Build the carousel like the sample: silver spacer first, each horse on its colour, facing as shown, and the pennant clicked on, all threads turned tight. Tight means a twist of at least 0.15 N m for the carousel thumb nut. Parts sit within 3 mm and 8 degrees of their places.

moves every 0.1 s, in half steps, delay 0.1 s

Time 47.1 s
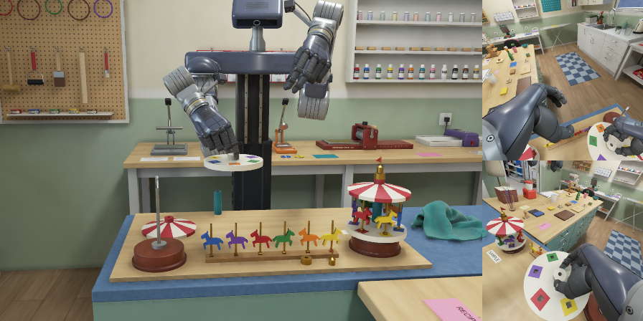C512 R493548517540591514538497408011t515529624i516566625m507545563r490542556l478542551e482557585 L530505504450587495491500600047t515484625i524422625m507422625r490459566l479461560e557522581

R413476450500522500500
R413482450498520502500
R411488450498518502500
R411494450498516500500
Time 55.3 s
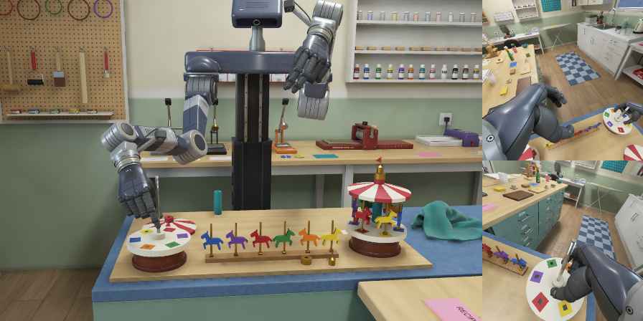C512 R451584492542591502510497401041t515510626i517587627m507545591r490540566l478539560e461557583 L530505504450587495491500600047t515484625i524422625m507422625r490459566l479461560e557522581

Rt500482497i506515497m500554525
Rm503534506
Rm503515499
Rm502506500
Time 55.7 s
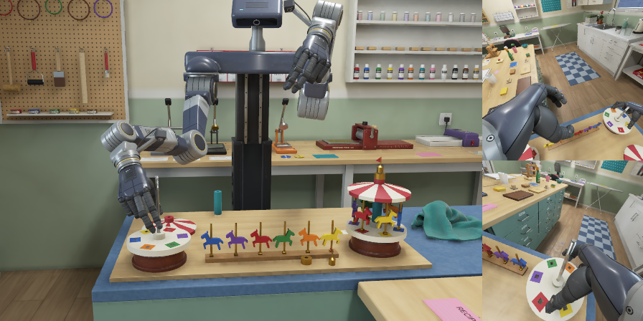C512 R451584492542591502510497401096t515488623i524606624m505602625r490540566l478539560e461557583 L530505504450587495491500600047t515484625i524422625m507422625r490459566l479461560e557522581

R502494502t500504501i500492501m501495500
R500474504498500504500t500512501i500485501m500488500
R501448508499502510500t500514501i500486501m500488500
R503424510497502516500t500513500i500488500m500488500
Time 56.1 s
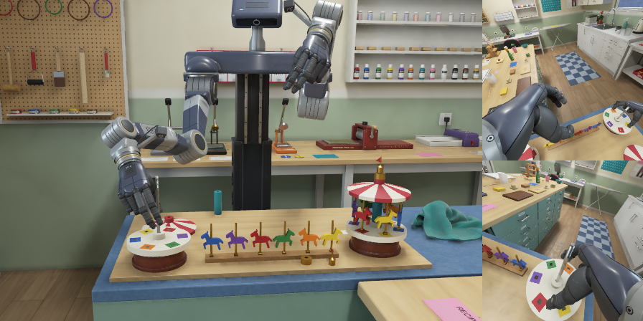C512 R451580492540592501510497401083t515496624i524594625m506596625r490540566l478539560e461556582 L530505504450587495491500600047t515484625i524422625m507422625r490459566l479461560e557522581

R505410510498502518500t500512500i500488500m500488500
R511416509497500516500t500513500i500489500m500488500
R517432508497500514500t500512500i500488500m500488500
R531454509499500512500t500511500i500488500m500488500
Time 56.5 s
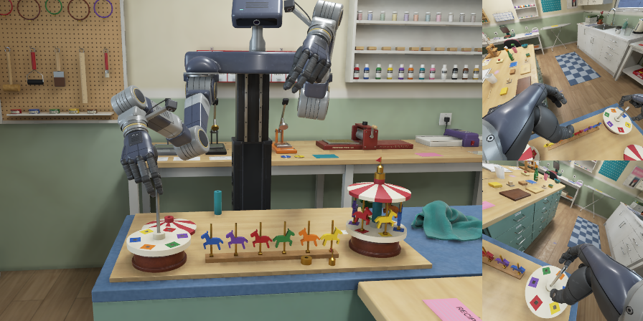C512 R451563493528596499509496400052t515512624i524579626m506581625r490540566l478539560e463553580 L530505504450587495491500600047t515484625i524422625m507422625r490459566l479461560e557522581

R547472508499500510500t500510500i500488500m500488500
R567494506t500509500i500494500m500495500
R587508506500500504500t500503500i500496500m500495500
R599514505501500506500t500504500
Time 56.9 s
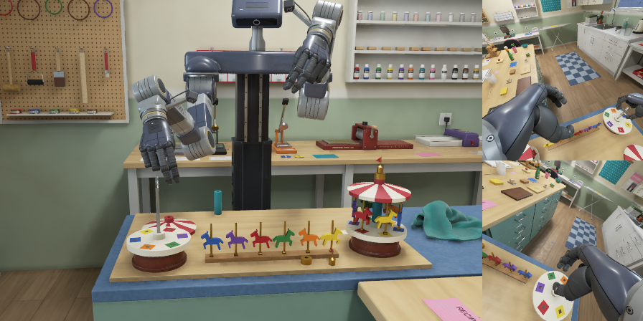C512 R463559494522598498509496400028t515524624i524567626m506569625r490540566l478539560e468553580 L530505504450587495491500600047t515484625i524422625m507422625r490459566l479461560e557522581

R603516505t500501500m500499500
R605516504498502504500t501509498i499496499m500496499r500500498l501501499
R605518506498502504500t500502500i500500499m500499500r500499500l501500500
R605518506498500504500i500501500r500500501
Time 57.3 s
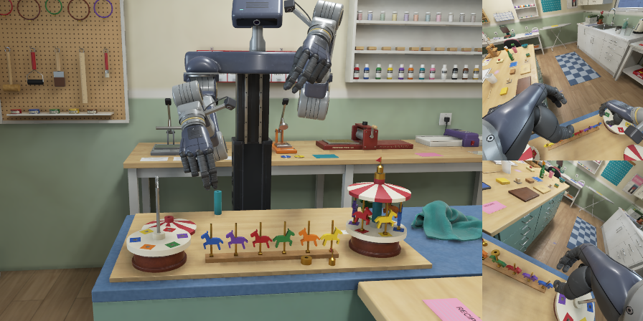C512 R486562495518598498508496400019t515530624i523563625m506565625r490540565l479539559e478557584 L530505504450587495491500600047t515484625i524422625m507422625r490459566l479461560e557522581

R601518505498500504500r500500501
R589522504499500506500
R571532503499500508500
R551548503499500512500
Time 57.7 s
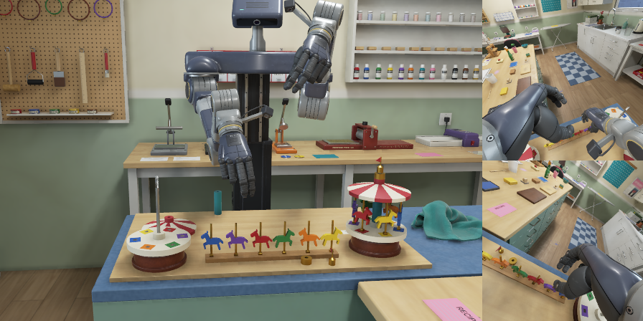C512 R506568495514599497508496400022t515528625i524565625m506566625r490540566l479539560e487559588 L530505504450587495491500600047t515484625i524422625m507422625r490459566l479461560e557522581

R534564501497502516500
R524574500496502518500
R514576501496502518500
R508562501497500512500
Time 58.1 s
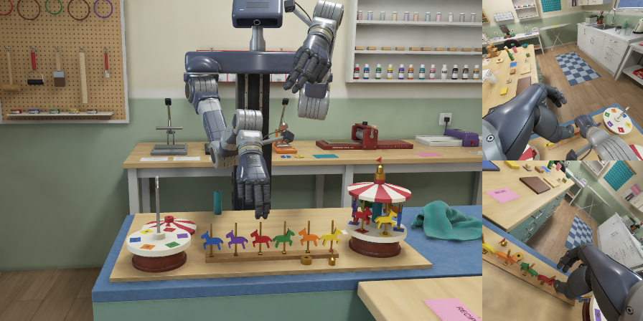C512 R513582495501600495508495400022t515528625i524565625m506566625r490540566l479539560e489563592 L530505504450587495491500600047t515484625i524422625m507422625r490459566l479461560e557522581

R502544502499500506500
R500520502
hold
R498498502
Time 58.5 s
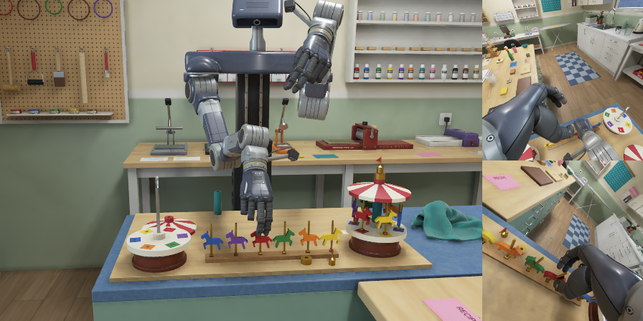C512 R513591495497600494508495400022t515528625i524565625m506566625r490540566l479539560e489566594 L530505504450587495491500600047t515484625i524422625m507422625r490459566l479461560e557522581

hold
hold
hold
R498498502
R496498500
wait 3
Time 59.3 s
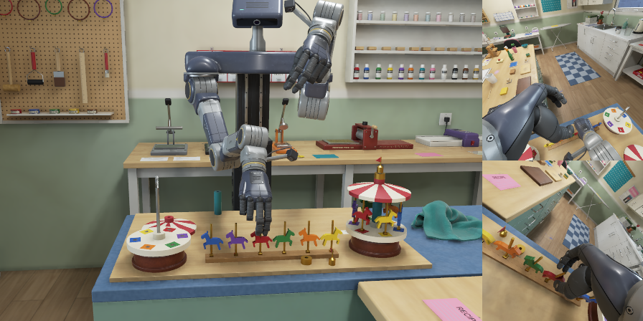C512 R513591494497600494508495400022t515528625i524565625m506566625r490540566l479539560e488566594 L530505504450587495491500600047t515484625i524422625m507422625r490459566l479461560e557522581

R500512502
R500524502
R498528502
R498520502
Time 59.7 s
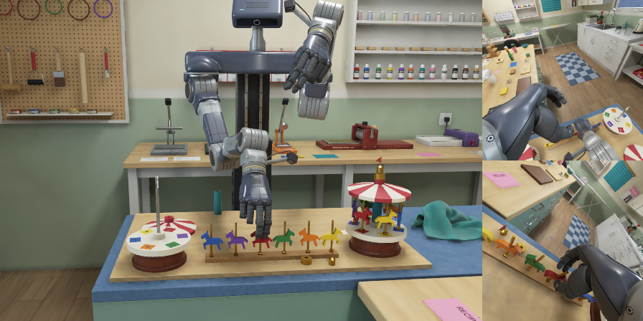C512 R513593494497600494508495400022t515528625i524565625m506566625r490540566l479539560e488566595 L530505504450587495491500600047t515484625i524422625m507422625r490459566l479461560e557522581

R500512504
hold
hold
hold
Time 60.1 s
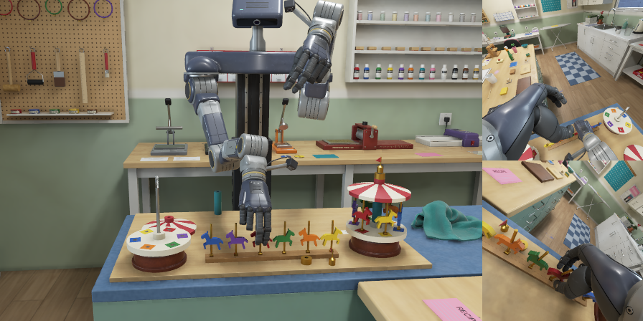C512 R513597495497600494508495400022t515528625i524565625m506566625r490540566l479539560e488567595 L530505504450587495491500600047t515484625i524422625m507422625r490459566l479461560e557522581

Rt500506500i500495500m500495500
hold
Rt500506500i500494500m500495500
Rt500505500i500494500m500495500
Rt500505500i500494500m500495500
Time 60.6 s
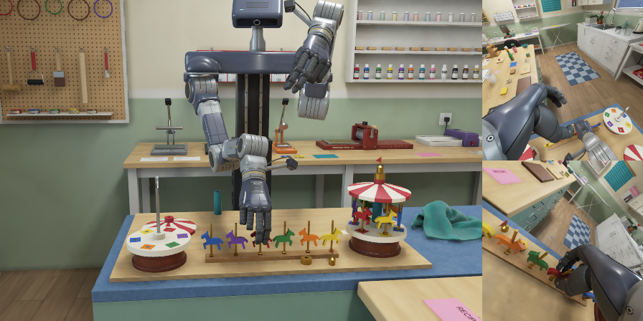C512 R513597494497600494508495400012t515534625i524560626m506561625r490540566l479539560e488567595 L530505504450587495491500600047t515484625i524422625m507422625r490459566l479461560e557522581

Rt500505500i500494500m500495500
Rt500500499i500498500
Rt501508497i499496498m500497498r500500499l500500499
Rt502517494i498493497m500494496r500500497l500500498
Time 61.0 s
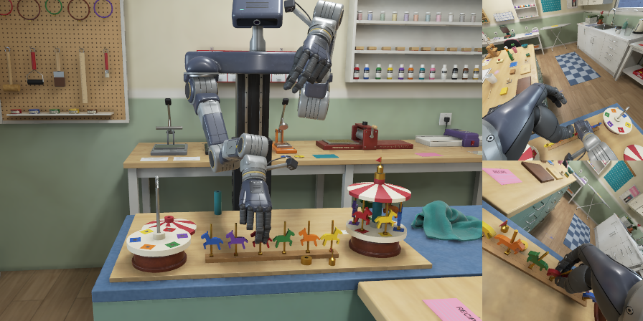C512 R513596494497600494508494400005t515535625i524555626m506556626r490540566l479539560e488567595 L530505504450587495491500600047t515484625i524422625m507422625r490459566l479461560e557522581

Rt502522491i498491496m499492495l501500497
R500492502t502521492r500500497e508494497
R500484502i498490496m499491496r500500497l501501497e510492495
R498478502r500500497
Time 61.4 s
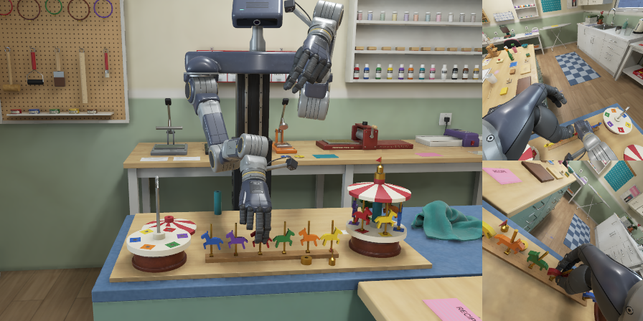C512 R513596494497600494508495400002t515538624i524555626m506556625r490540563l479539557e488567596 L530505504450587495491500600047t515484625i524422625m507422625r490459566l479461560e557522581

R498474504r500500497l500500498
R495466507500502498500r500500497l500500498
R485458511500506500500
R472448519500512500500r500501498l500501498
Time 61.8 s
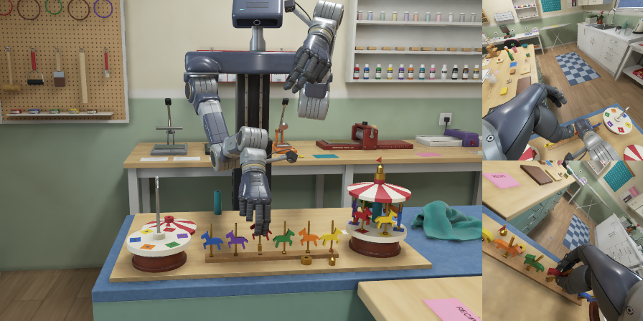C512 R512591495497600494507495400002t515538624i524555626m506556625r490540560l479539554e489566595 L530505504450587495491500600047t515484625i524422625m507422625r490459566l479461560e557522581

R458436526500516500500
R441434532500520500500
R425440535500520500500r500501499l500501499
R413454532500520502500
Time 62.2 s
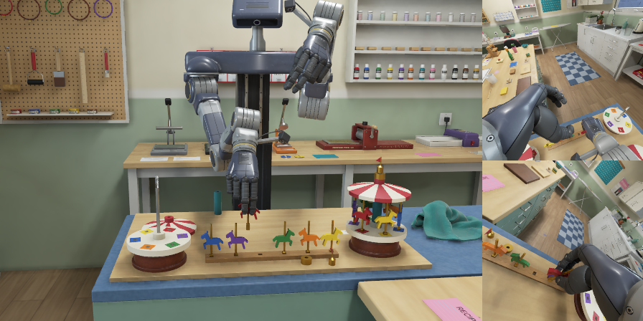C512 R503578500497600494496494400002t515538624i524555626m506556625r490541558l479540552e489566595 L530505504450587495491500600047t515484625i524422625m507422625r490459566l479461560e557522581

R402470527502518502500
R397488520502516500500i498489496r499501499l500501499
R397504512500514500500
R400516503500512502500
